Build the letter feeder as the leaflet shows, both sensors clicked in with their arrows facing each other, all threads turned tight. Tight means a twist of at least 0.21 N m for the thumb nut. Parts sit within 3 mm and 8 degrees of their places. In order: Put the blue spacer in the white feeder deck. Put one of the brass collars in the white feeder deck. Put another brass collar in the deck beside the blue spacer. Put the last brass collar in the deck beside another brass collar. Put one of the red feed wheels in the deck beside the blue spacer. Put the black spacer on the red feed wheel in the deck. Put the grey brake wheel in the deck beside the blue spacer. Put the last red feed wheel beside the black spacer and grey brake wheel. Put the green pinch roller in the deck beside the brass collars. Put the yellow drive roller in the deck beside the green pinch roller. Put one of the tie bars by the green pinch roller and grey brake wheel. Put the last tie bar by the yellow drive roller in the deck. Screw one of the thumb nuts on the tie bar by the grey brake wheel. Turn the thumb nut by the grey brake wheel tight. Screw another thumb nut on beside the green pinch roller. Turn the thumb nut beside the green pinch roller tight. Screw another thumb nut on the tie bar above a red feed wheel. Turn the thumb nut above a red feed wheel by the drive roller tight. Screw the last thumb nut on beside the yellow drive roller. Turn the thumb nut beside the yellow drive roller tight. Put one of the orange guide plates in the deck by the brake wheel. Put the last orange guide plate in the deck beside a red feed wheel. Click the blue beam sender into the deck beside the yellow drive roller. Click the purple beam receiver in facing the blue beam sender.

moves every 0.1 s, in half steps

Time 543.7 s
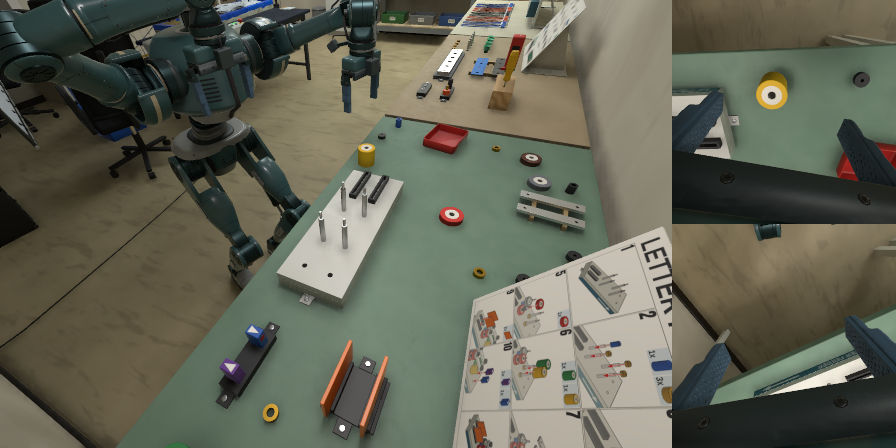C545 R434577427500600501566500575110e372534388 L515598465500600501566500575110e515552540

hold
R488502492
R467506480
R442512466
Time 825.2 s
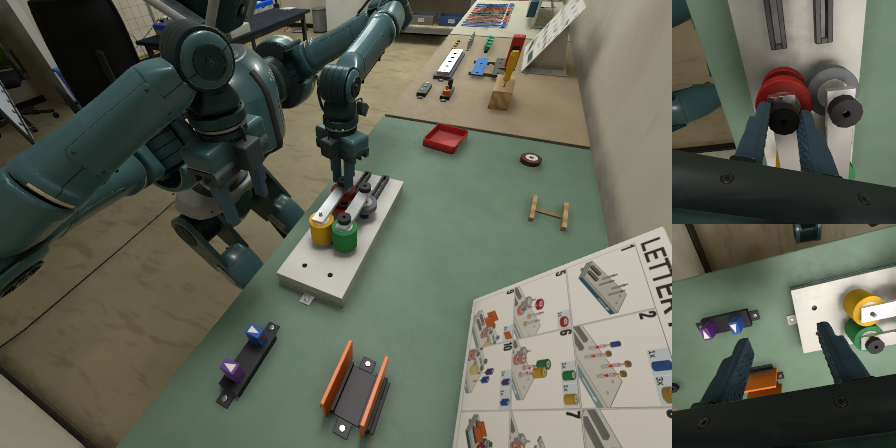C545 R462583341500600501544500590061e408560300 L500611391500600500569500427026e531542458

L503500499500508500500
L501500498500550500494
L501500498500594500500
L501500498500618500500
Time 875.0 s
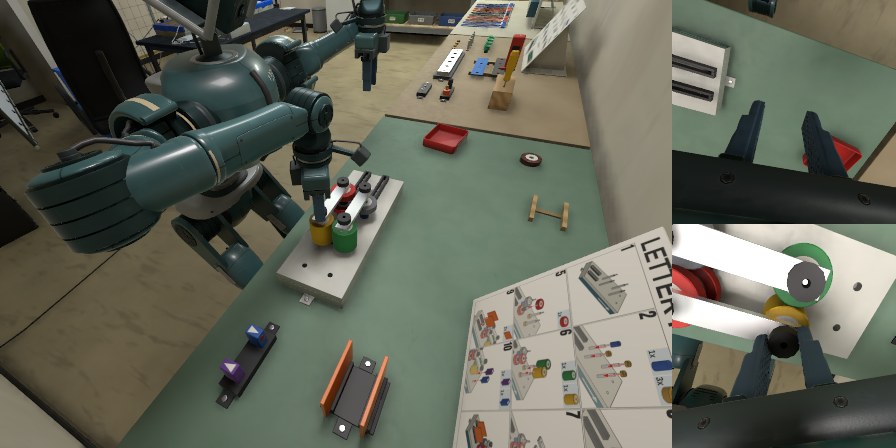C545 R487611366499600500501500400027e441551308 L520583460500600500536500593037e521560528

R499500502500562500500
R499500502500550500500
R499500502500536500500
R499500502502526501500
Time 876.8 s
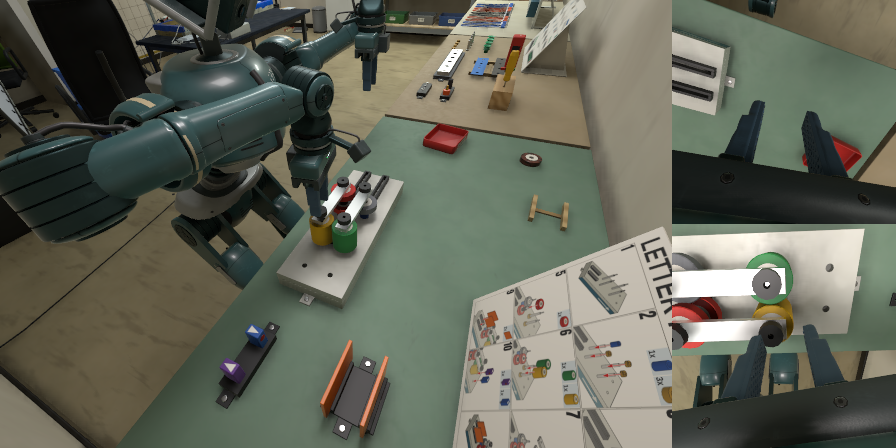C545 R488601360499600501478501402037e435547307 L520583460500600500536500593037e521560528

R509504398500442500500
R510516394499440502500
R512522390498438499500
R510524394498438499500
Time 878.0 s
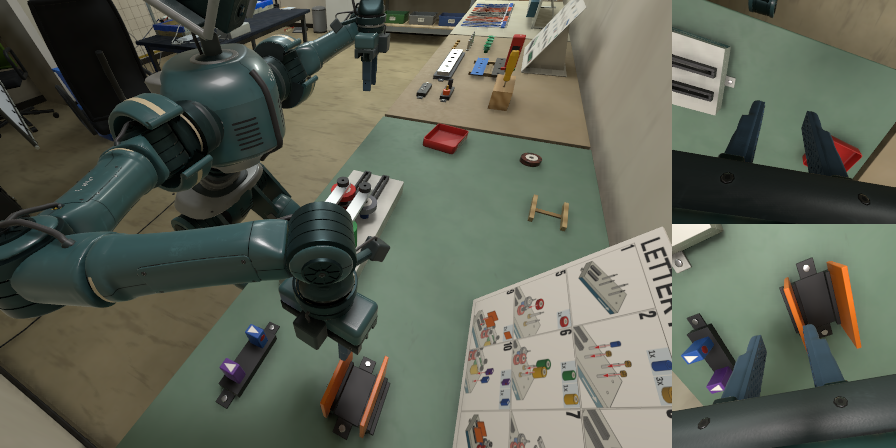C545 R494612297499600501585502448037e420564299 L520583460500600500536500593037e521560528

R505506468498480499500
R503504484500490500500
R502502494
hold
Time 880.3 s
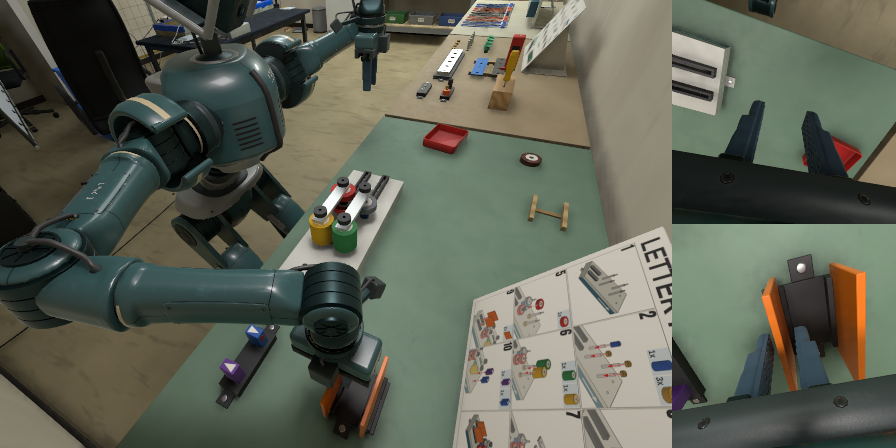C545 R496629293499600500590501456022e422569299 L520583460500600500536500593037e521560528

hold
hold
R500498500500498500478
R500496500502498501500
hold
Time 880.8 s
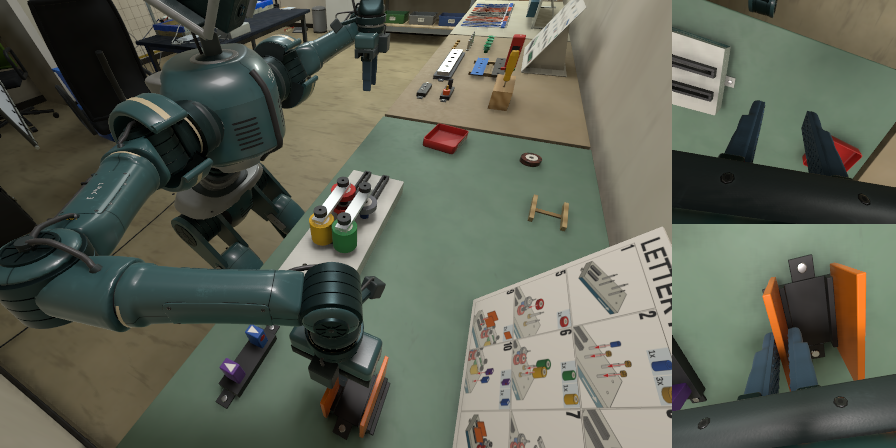C545 R496628293499600501590501456006e422569299 L520583460500600500536500593037e521560528

hold
hold
hold
hold
R502474501
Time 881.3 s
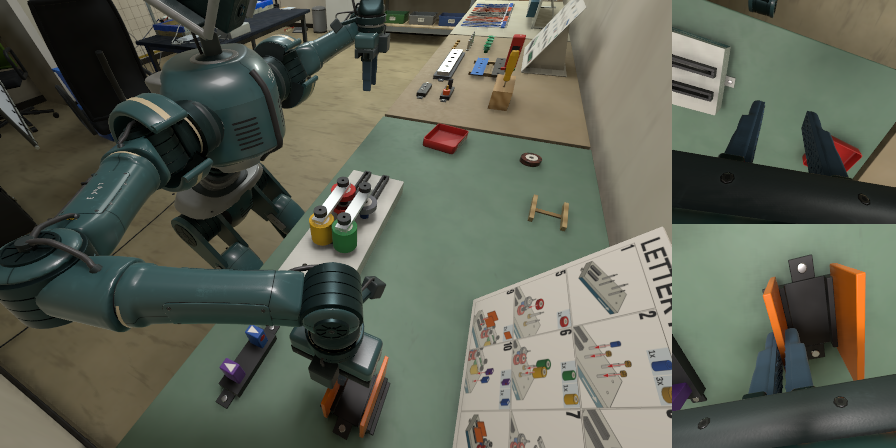C545 R496628293499600501590501456005e422569299 L520583460500600500536500593037e521560528

R503446505
R506420521499500497500
R509414541
R517426569
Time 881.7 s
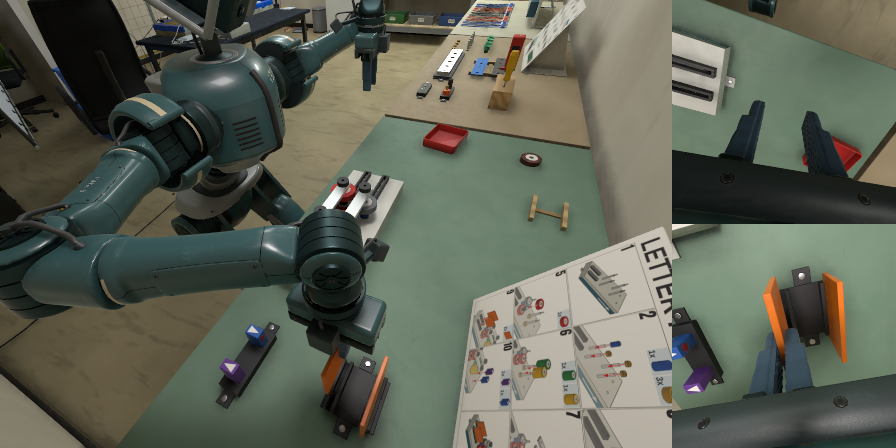C545 R497612299500600500590500456005e422565299 L520583460500600500536500593037e521560528

R524448592e530468510
R526462606
R525468608
R525472608
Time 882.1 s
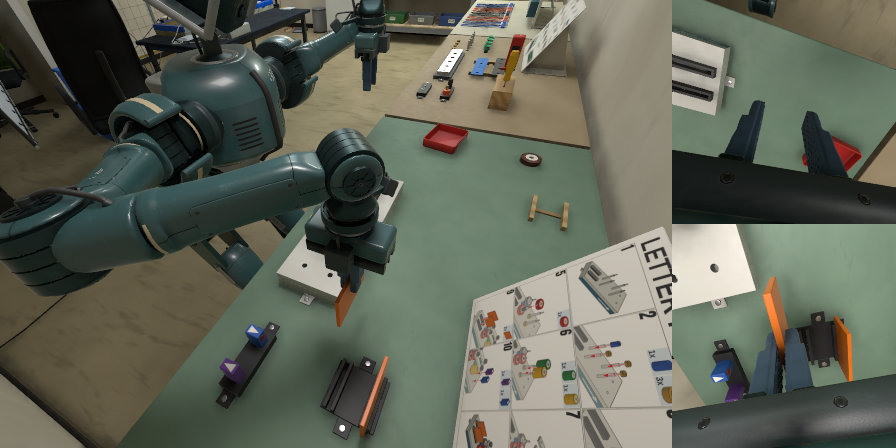C545 R502605318500600500590500457005e430559302 L520583460500600500536500593037e521560528

R528474611
R527474613e557470525
R526472612e559470531
R526472610e561468537
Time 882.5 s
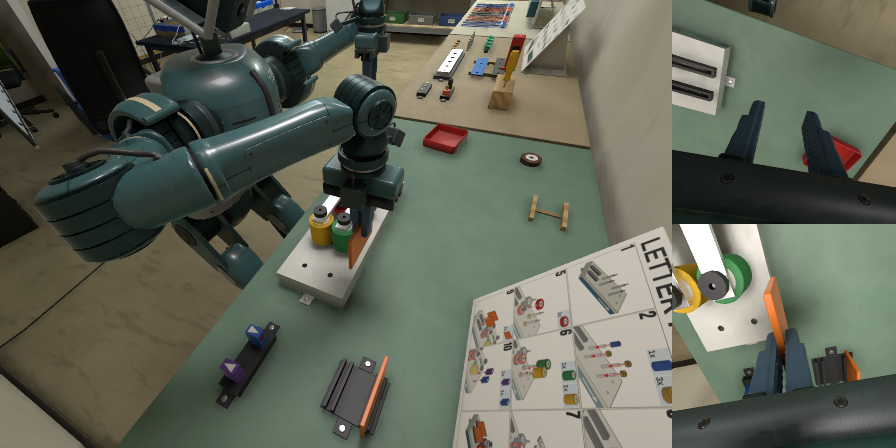C545 R507599344499600499590500457005e442553307 L520583460500600500536500593037e521560528

R527474608e564470543
R527474608503502499500e564470549
R526474610
R526474610
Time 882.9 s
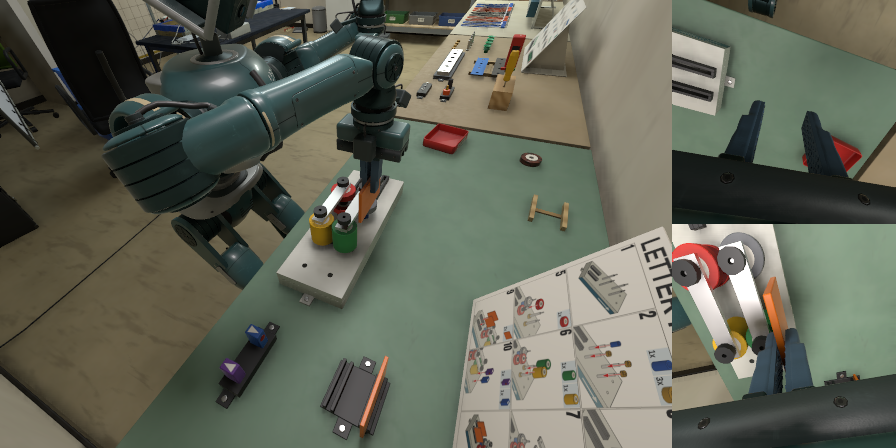C545 R512594364499600500590501456005e455547317 L520583460500600500536500593037e521560528

R526474612
R526478612
R526486610
R526502610e555486582
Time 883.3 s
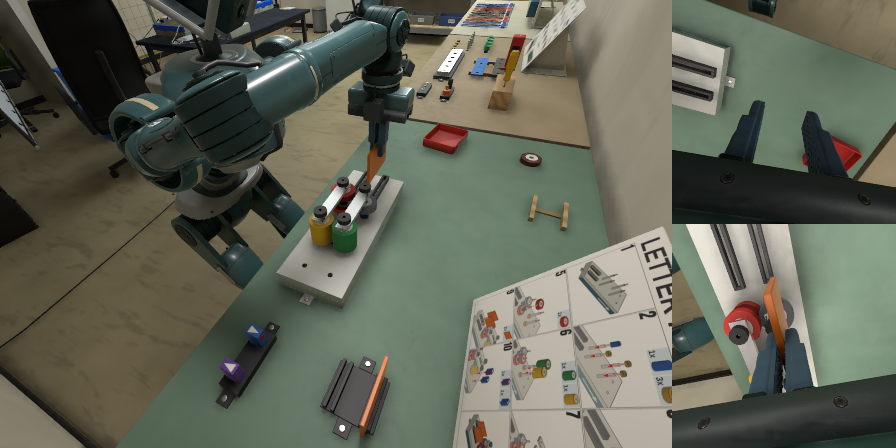C545 R518589390499600500590501456005e468542332 L520583460500600500536500593037e521560528

R524524603e550496578
R521556587
R516582565
R509582537
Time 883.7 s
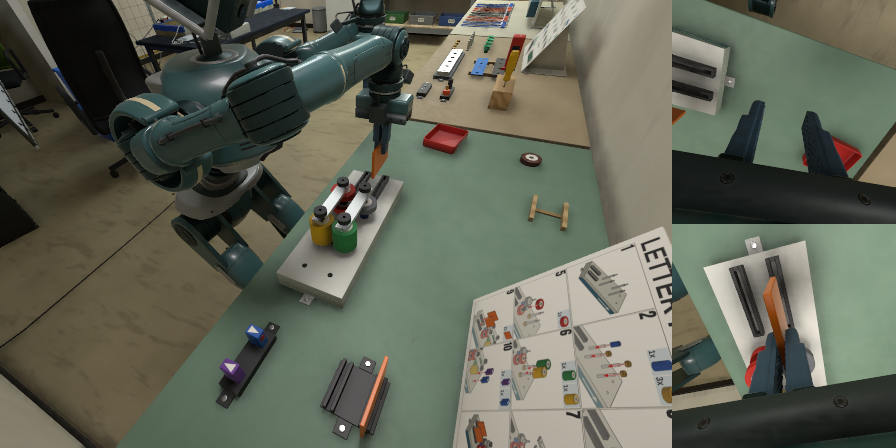C545 R522599406499600500590501456005e478545346 L520583460500600500536500593037e521560528

R504572518
R502552507
R499536502
R500518500
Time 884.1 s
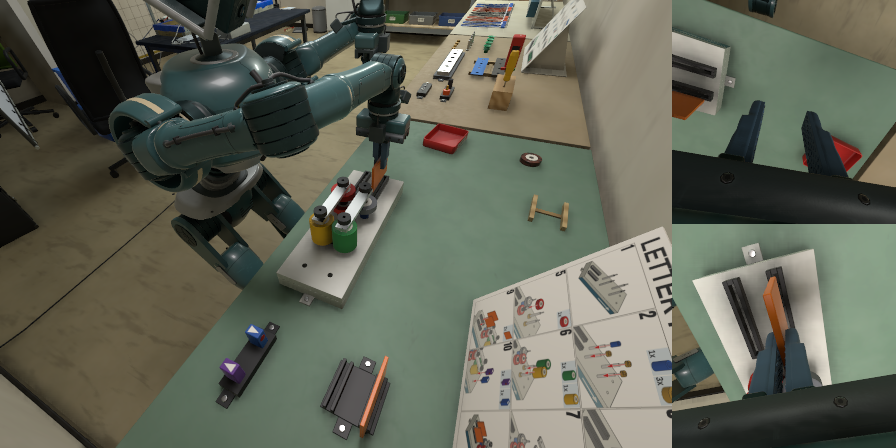C545 R523612409499600500590501456005e481550347 L520583460500600500536500593037e521560528

hold
hold
R500504500498500499500
R501510498
R500512500497498501500
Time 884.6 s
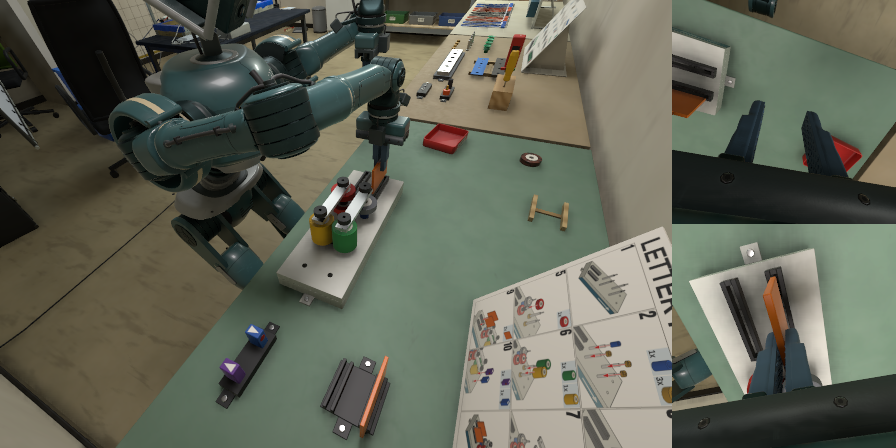C545 R523613409500600500590500456005e481551347 L520583460500600500536500593037e521560528

R500510500
R502508501
R500506500
R500506500
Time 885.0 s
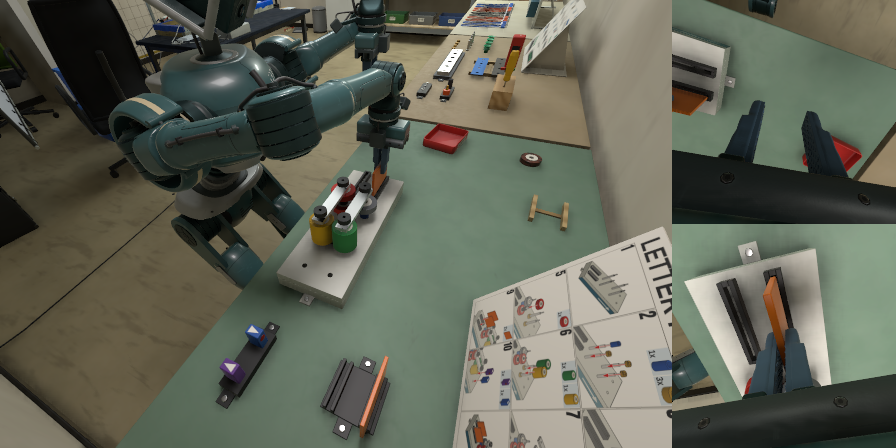C545 R523615409499600499590500456005e482552348 L520583460500600500536500593037e521560528

R500506500
R501506498
R500506500
hold
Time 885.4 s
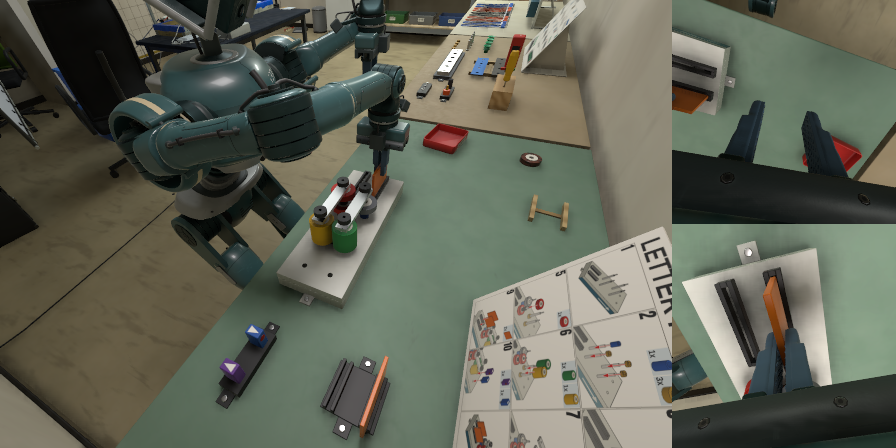C545 R523616409499600499590501456005e482553348 L520583460500600500536500593037e521560528

R500502500
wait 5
R498500499
hold
hold
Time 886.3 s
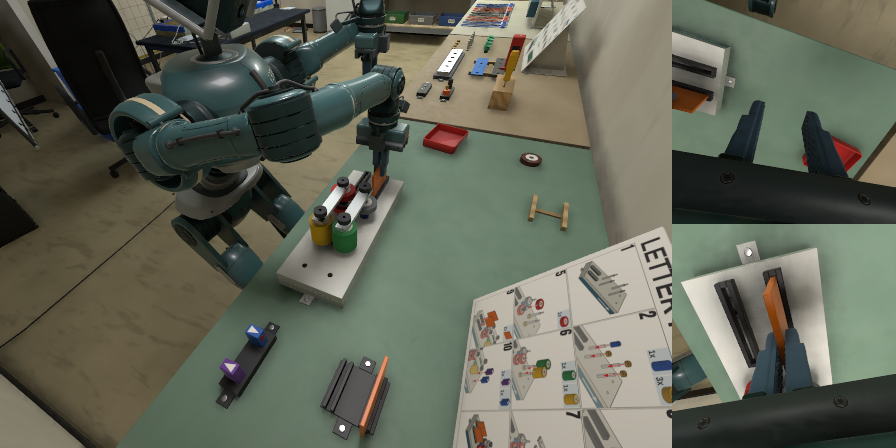C545 R523617409499600499590500456005e482553348 L520583460500600500536500593037e521560528

R500504500500502500500
R500508500
R500510500
R500510500
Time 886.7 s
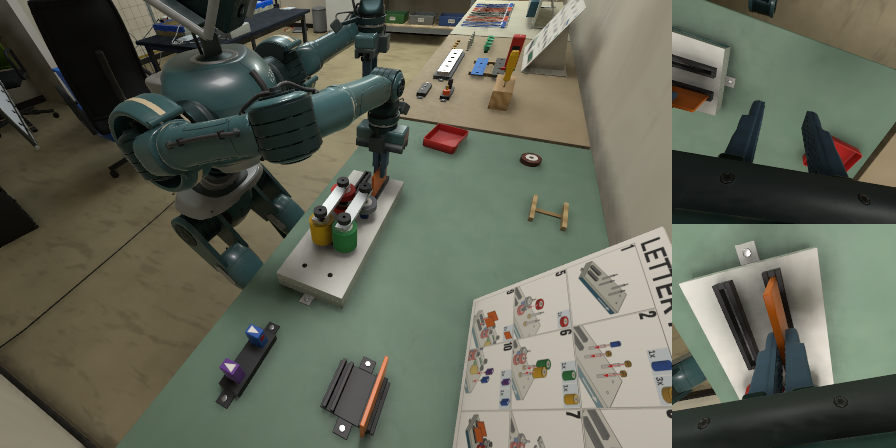C545 R523618409499600499590500455005e482553347 L520583460500600500536500593037e521560528

R500508500
hold
R500502500
hold
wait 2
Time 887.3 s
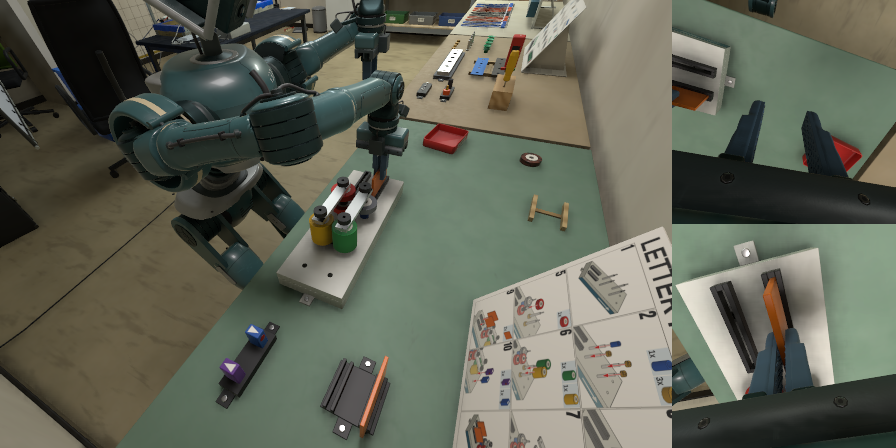C545 R523619409499600499590500455005e482554347 L520583460500600500536500593037e521560528

R500500500500500500510
hold
hold
hold
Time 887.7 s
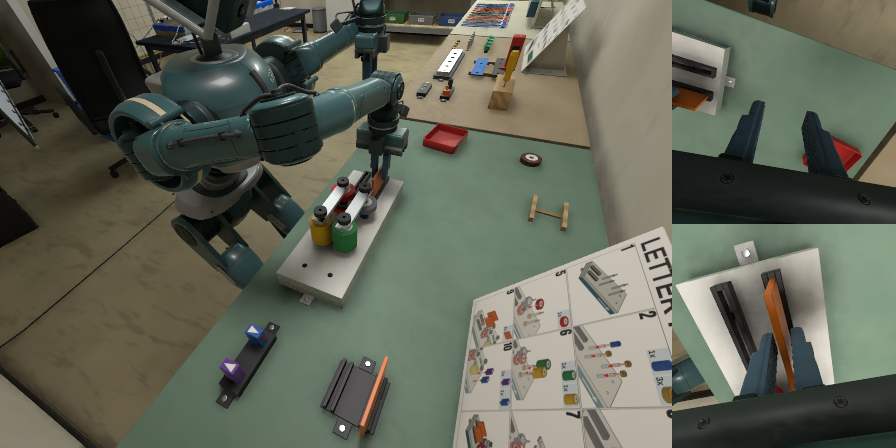C545 R523619409499600499590500455015e482554347 L520583460500600500536500593037e521560528

hold
hold
hold
hold
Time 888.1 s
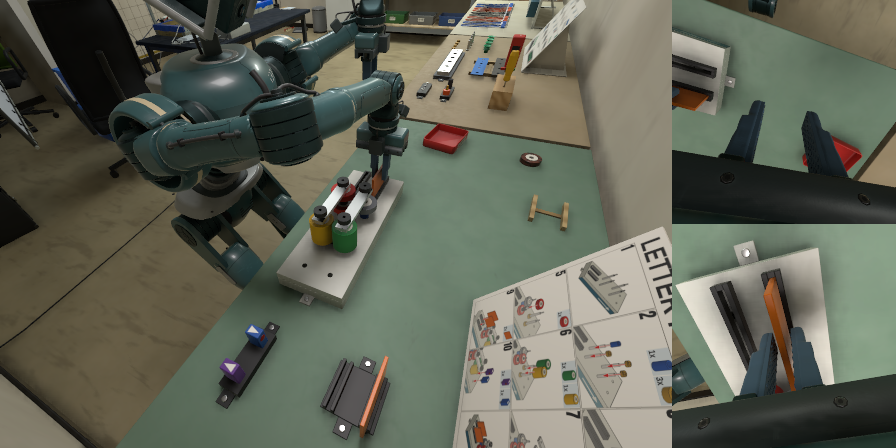C545 R523619408499600499590500455015e482554347 L520583460500600500536500593037e521560528

R500496500500500500507
R500474500
R499448497
R496430480
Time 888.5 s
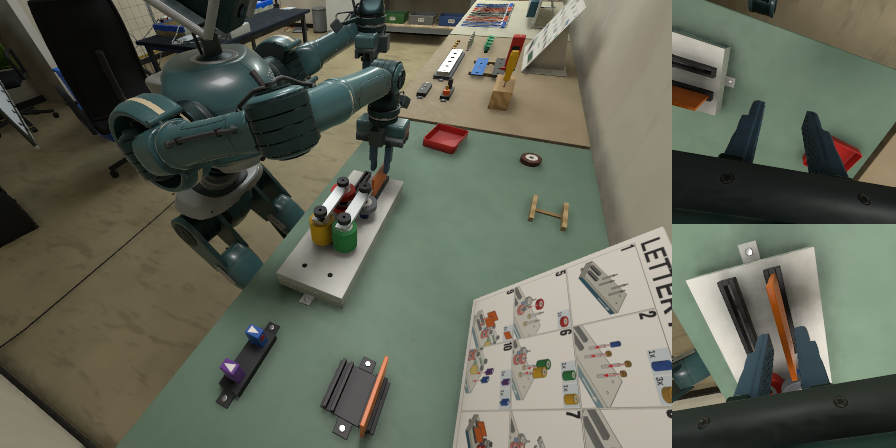C545 R523614408499600499590500456022e481552347 L520583460500600500536500593037e521560528

R495426458
R491448425
R487478401e455490428
R485500387e448502421
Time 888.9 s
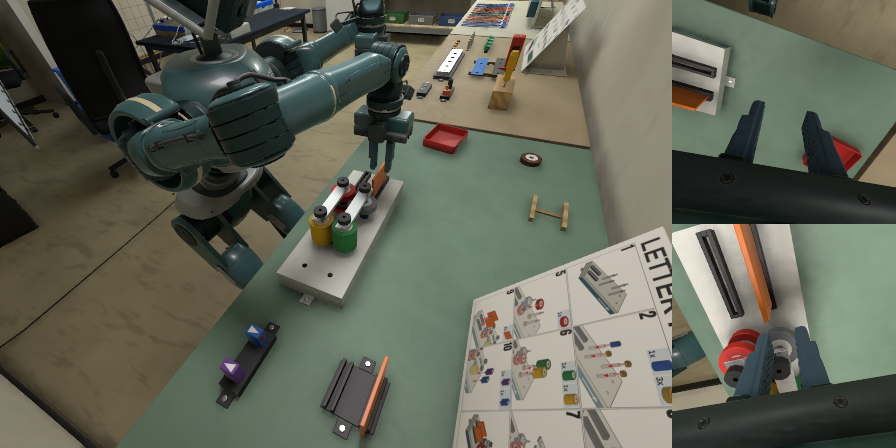C545 R520603391500600499590500456022e474547337 L520583460500600500536500593037e521560528

R486506385e446510423
R487508388e446514429
R487510388e444516435
R485512387e442518440
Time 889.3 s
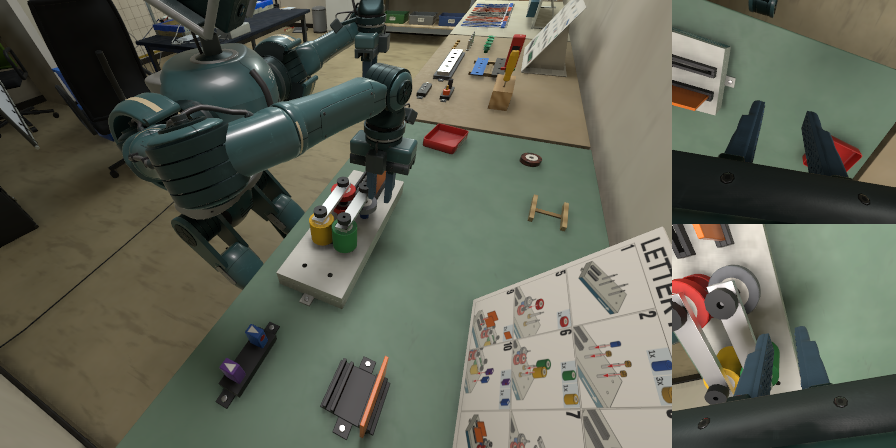C545 R518605367500600500590500456022e462550321 L520583460500600500536500593037e521560528

R486512385e442518447
R486510385e442518453
R486512385e444520458
R487510388e448518466
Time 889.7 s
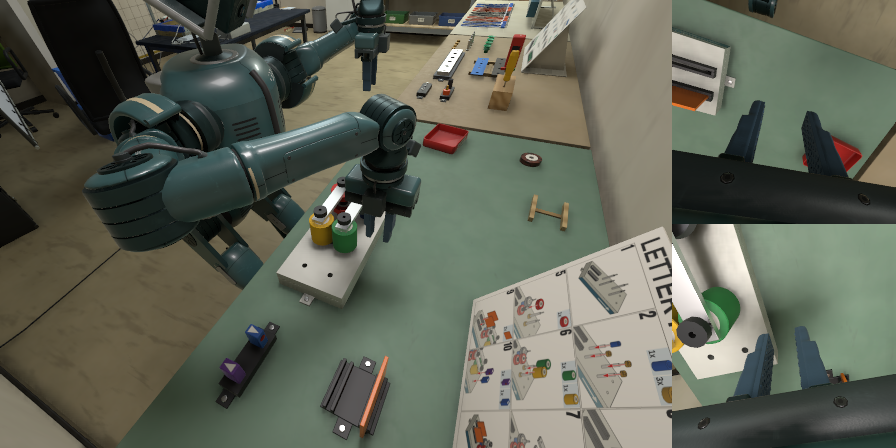C545 R515608343500600500590500456022e450554311 L520583460500600500536500593037e521560528

R487510388e451516471
R485512387500500500500
R485512387
R485512387499500502500
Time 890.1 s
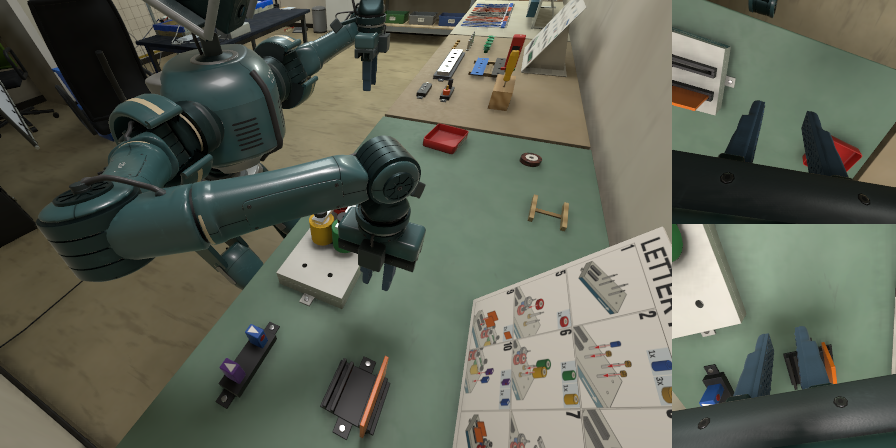C545 R512610320500600500590500456022e440558305 L520583460500600500536500593037e521560528

R486510385
R486510385
R486510392
R488510405
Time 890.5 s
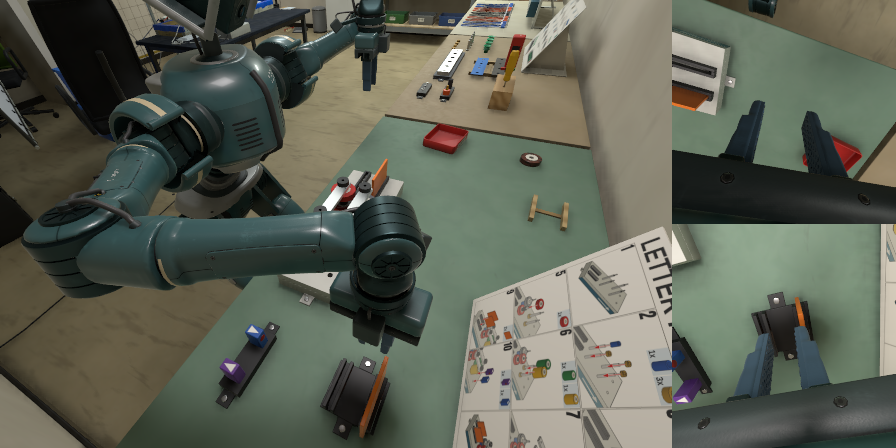C545 R510612299499600501590501456022e435561303 L520583460500600500536500593037e521560528

R491508427
R494504447e502498501
R496502467
R499500483
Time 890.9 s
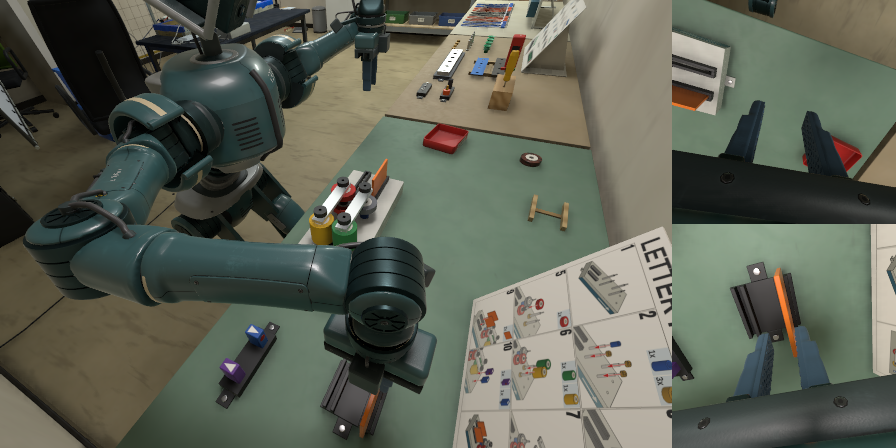C545 R508613287499600501590501456022e435562302 L520583460500600500536500593037e521560528

hold
R500500500
hold
R500502500
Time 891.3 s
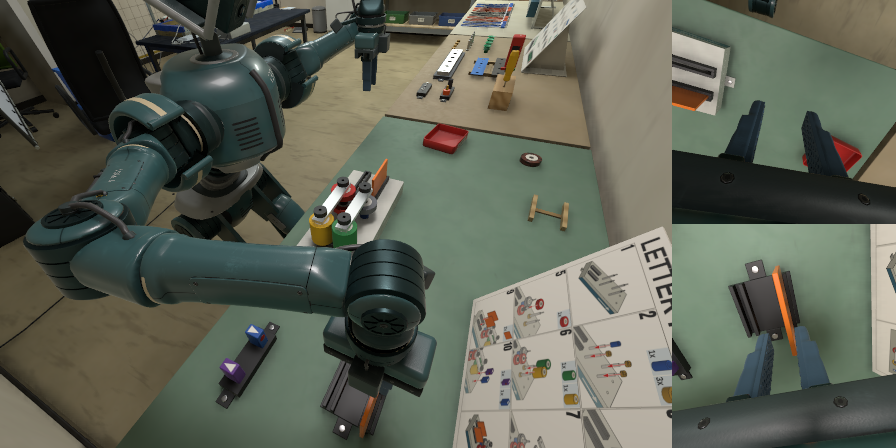C545 R508613286499600500590501456022e435562302 L520583460500600500536500593037e521560528

R505520504
R509536505500498500500
R507536504
R503528503
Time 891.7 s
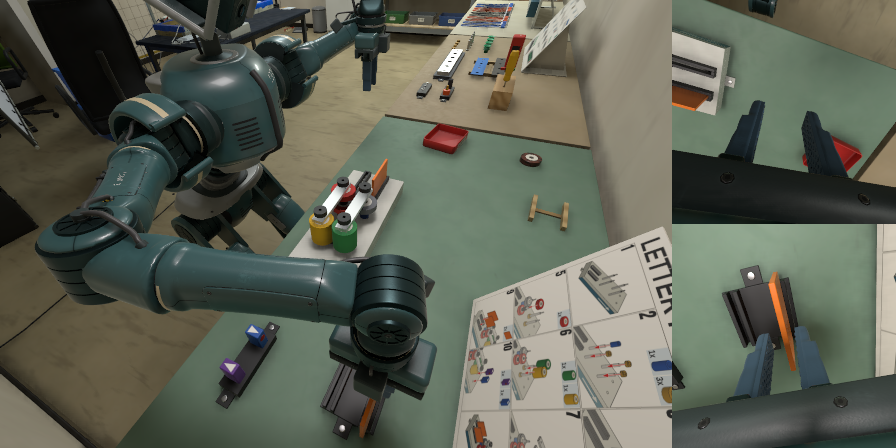C545 R509619287499600500590501457022e436564302 L520583460500600500536500593037e521560528

R501528503
R500534500
R500538500
R500534500
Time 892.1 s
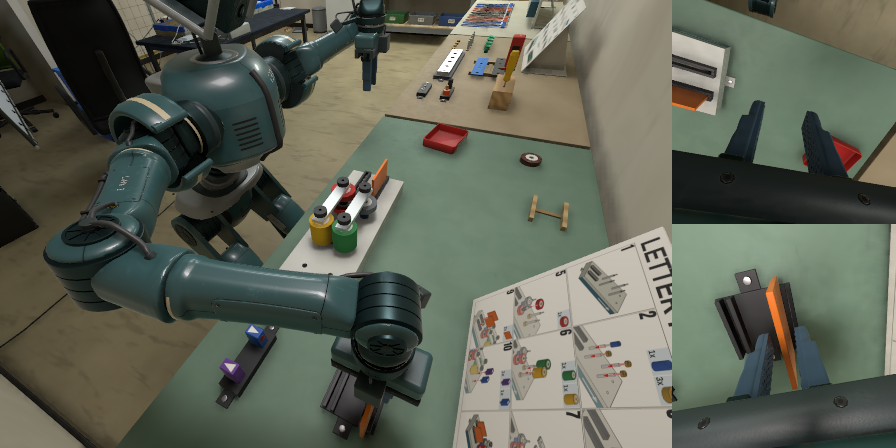C545 R509626287499600500590501456022e436567302 L520583460500600500536500593037e521560528

R500524500
R498514499
R500508500
hold
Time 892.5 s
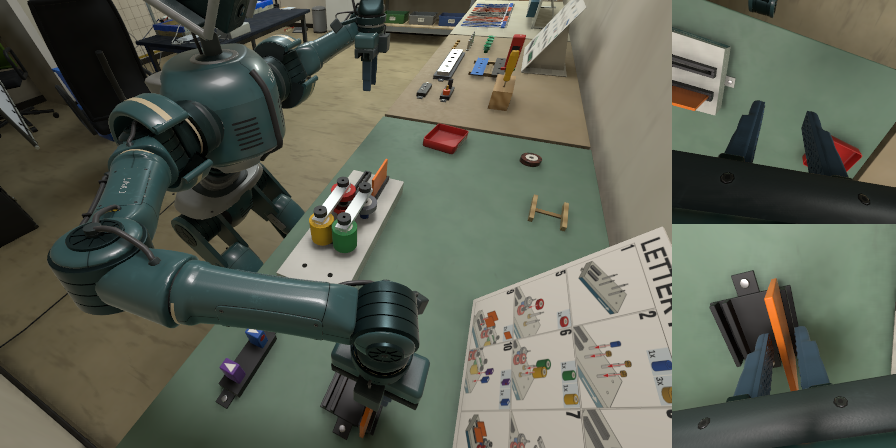C545 R509629287500600500590501456022e436568302 L520583460500600500536500593037e521560528

hold
hold
R501496498500500500478
R499494497
hold
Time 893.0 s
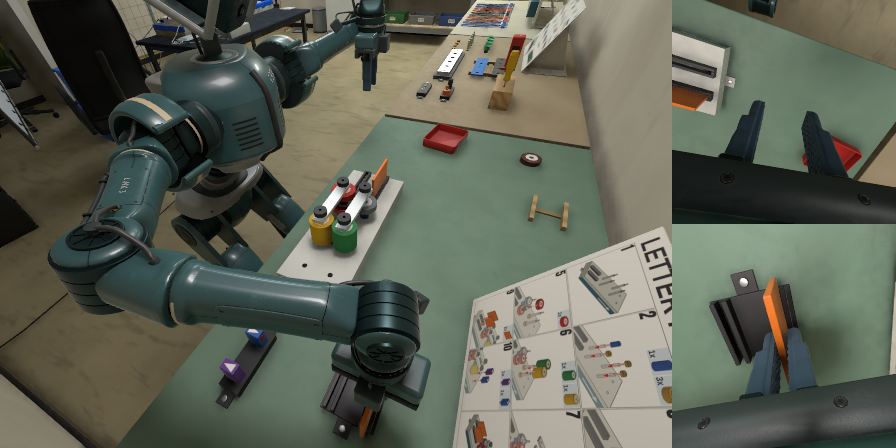C545 R509629287500600500590501456006e437568302 L520583460500600500536500593037e521560528

hold
hold
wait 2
R501474498
R502448501
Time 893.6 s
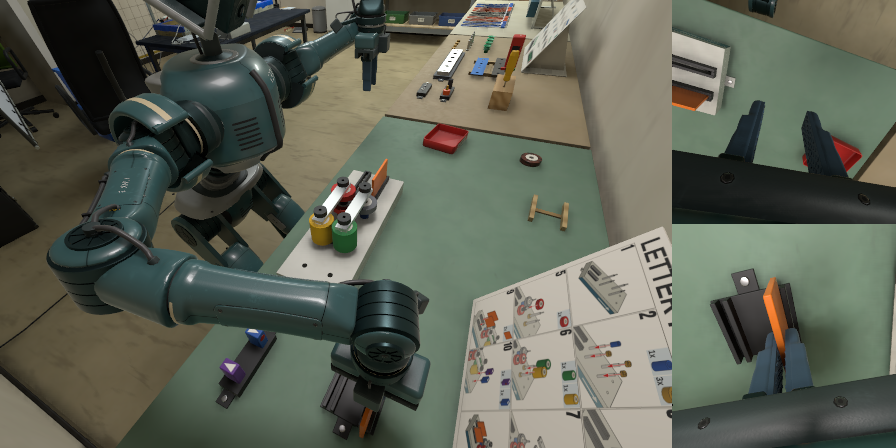C545 R509627287500600500590501456005e436568302 L520583460500600500536500593037e521560528

R503418503
R503402509
R511396525500502500500e513452513
R517406544
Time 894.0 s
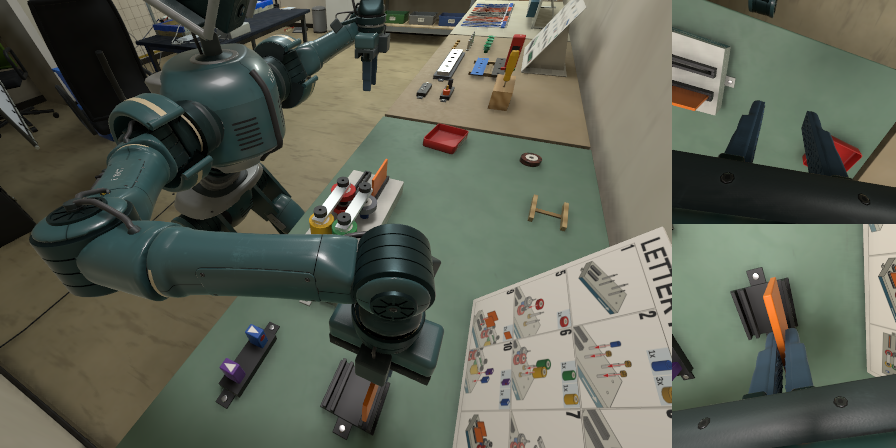C545 R510608289500600500590500456005e437560303 L520583460500600500536500593037e521560528

R524424565
R529440582
R535460592
R537474597
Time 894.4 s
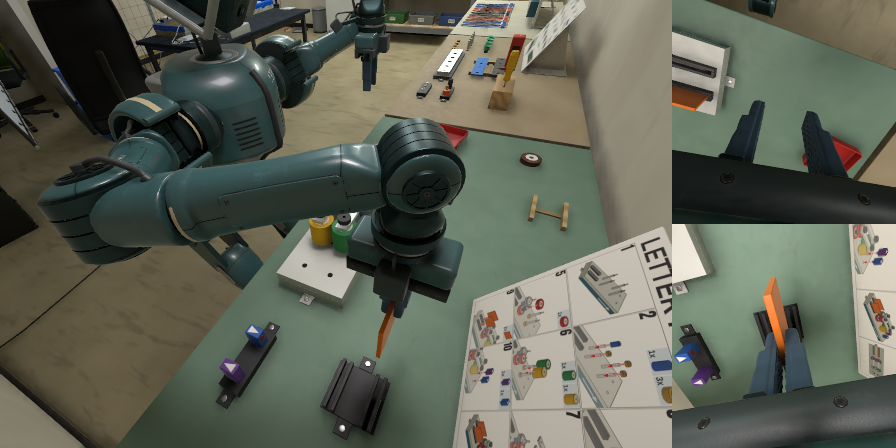C545 R516595305499600500590500456005e443553307 L520583460500600500536500593037e521560528

R538486601
R537492603
R537498603e544484532
R538500601e547484537
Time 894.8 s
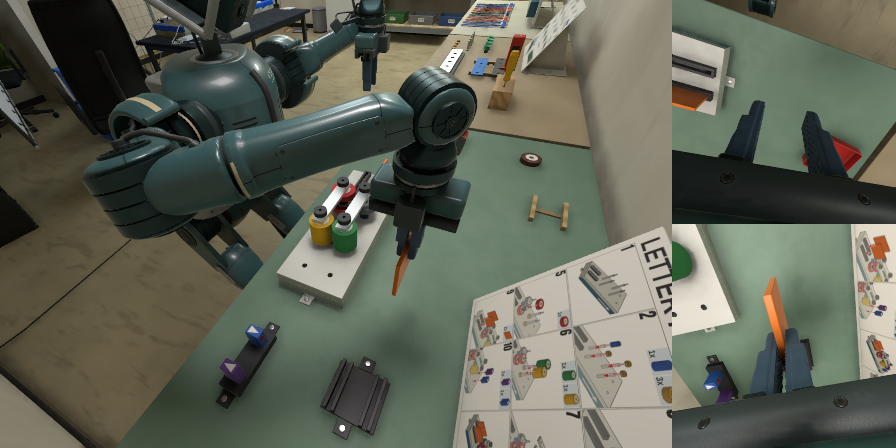C545 R524593326499600500590501456005e452550313 L520583460500600500536500593037e521560528

R539500604e550488540
R539500604e550490544
R537500603
R535500603
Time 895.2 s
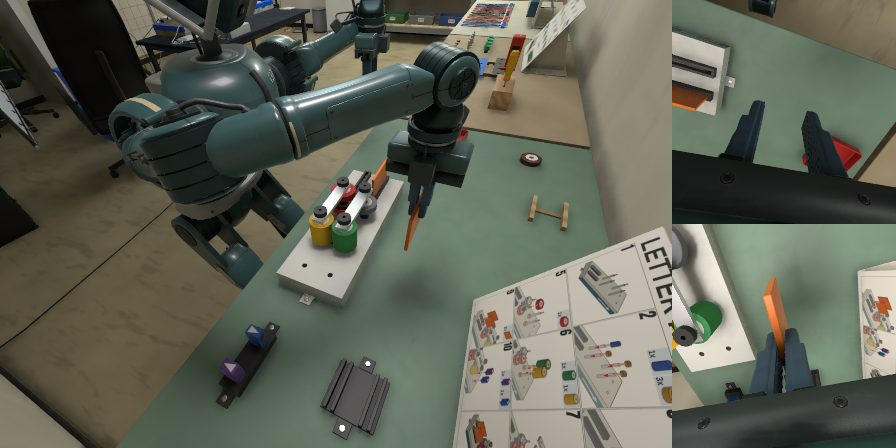C545 R532593348499600500590501456005e463548323 L520583460500600500536500593037e521560528

R530500605503500499500
R523500607
R515500606
R506500608
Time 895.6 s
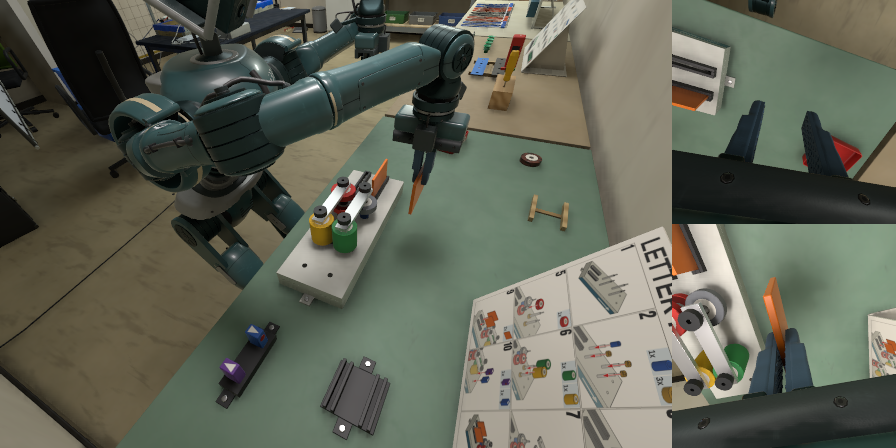C545 R536593370499600500590501456005e472547334 L520583460500600500536500593037e521560528

R491500607
R476498604
R458498600e506478532
R444500591
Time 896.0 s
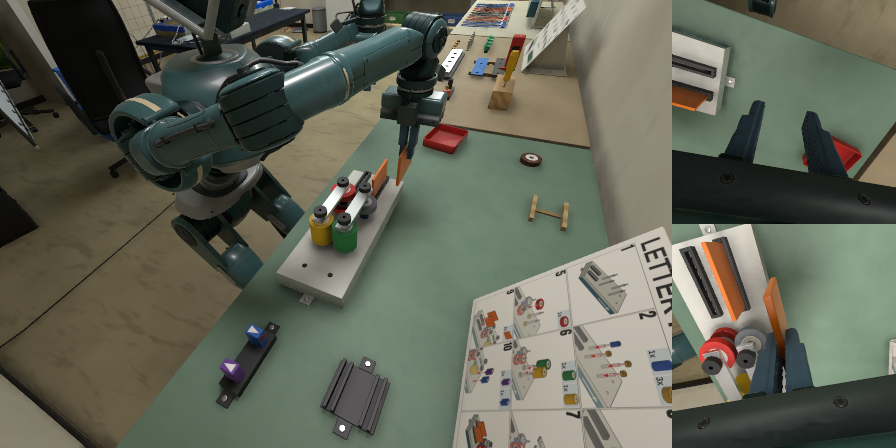C545 R532593392499600500590501456005e476544343 L520583460500600500536500593037e521560528

R433508585
R430518578
R433540568
R443558557
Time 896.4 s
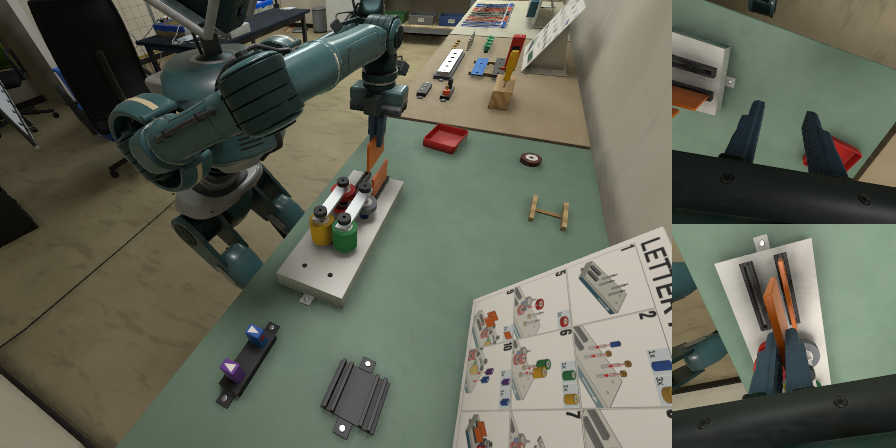C545 R518597409499600500590501456005e477542346 L520583460500600500536500593037e521560528

R461568540
R480562521
R493548508
R497532503
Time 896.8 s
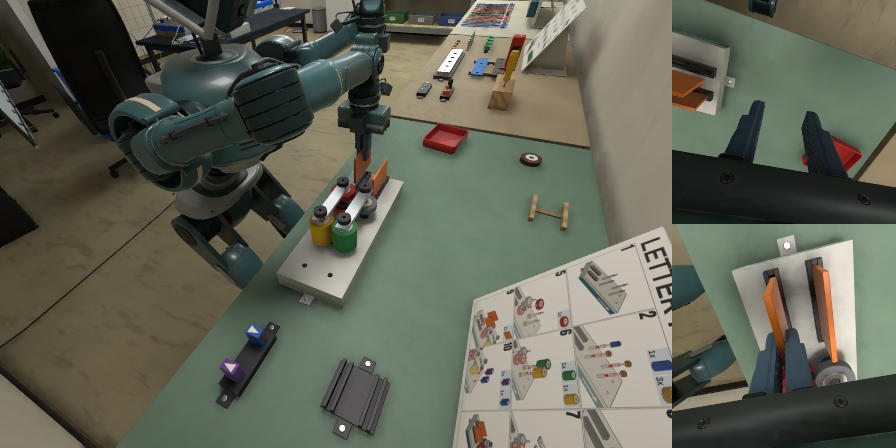C545 R512609414499600500590501456005e479546348 L520583460500600500536500593037e521560528

R497516501
hold
hold
hold
R498508499
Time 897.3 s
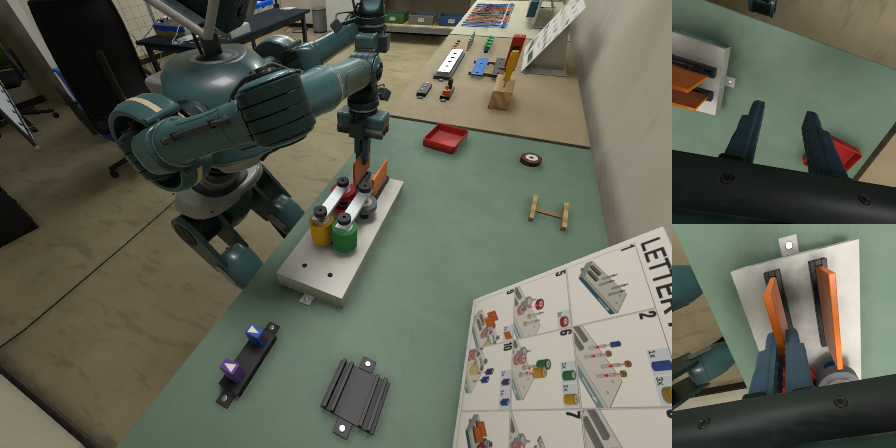C545 R512612414499600500590501456005e480547348 L520583460500600500536500593037e521560528

R496516499498500499500
R496516499
R498512499
R500508500
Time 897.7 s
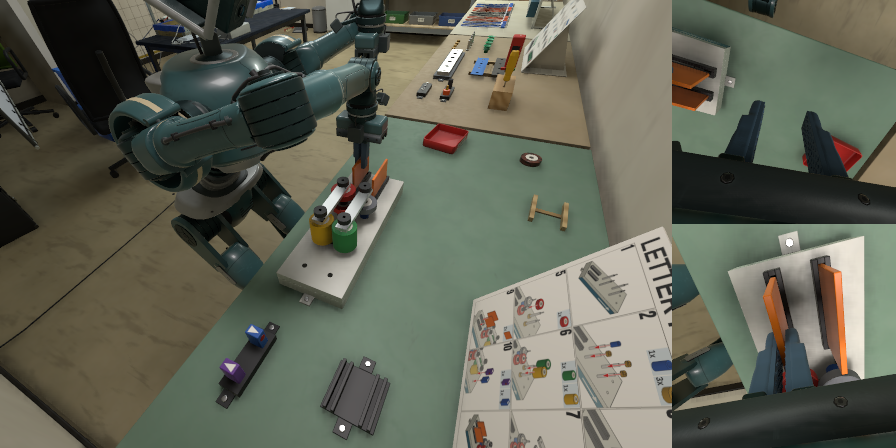C545 R511615414499600499590500456005e480548348 L520583460500600500536500593037e521560528

R500506500
R499506502
R499506502
R500506500
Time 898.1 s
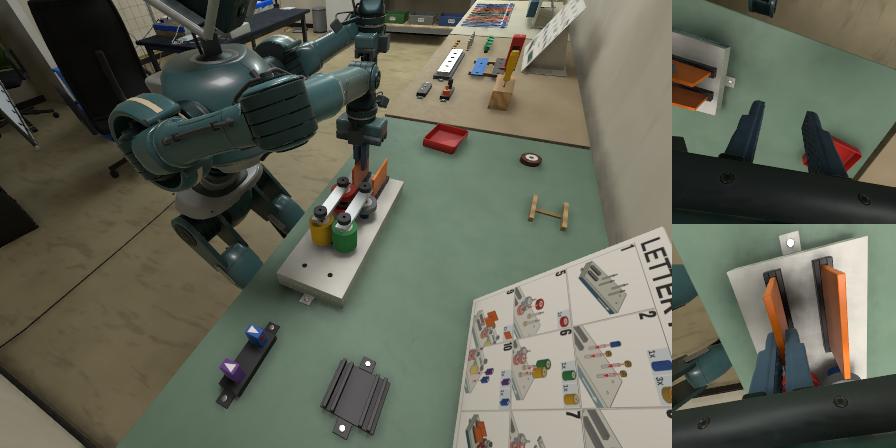C545 R511616414499600499590500456005e480549348 L520583460500600500536500593037e521560528

R501506498
hold
hold
hold
R499504502
